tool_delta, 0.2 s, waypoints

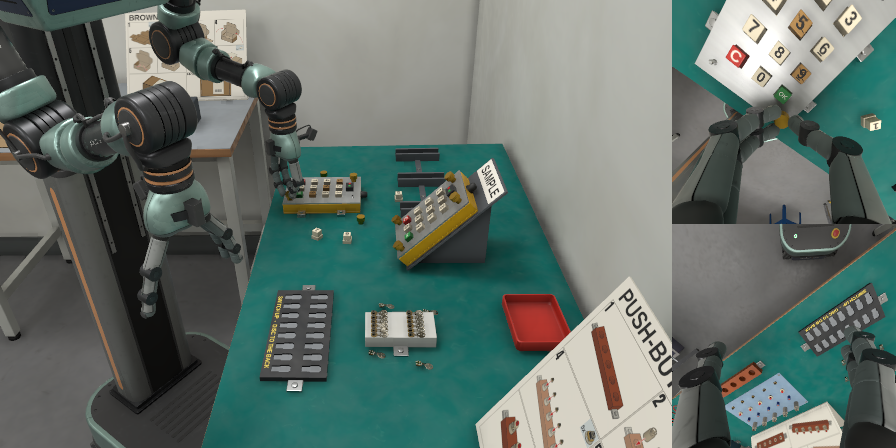R -219 477 628, 0 100 0, 61 0 80, 126, tips 0 -75 146, 12 74 147, -12 74 147. L -132 624 1133, 0 100 0, 57 0 -82, 8, tips 0 13 145, 12 -11 146, -12 -12 146. Base. Camera 679, -2 54 84, 100 4 0

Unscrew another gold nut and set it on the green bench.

R500501500 L500500500500500500498t500501500i500499500m500499500 B501500500
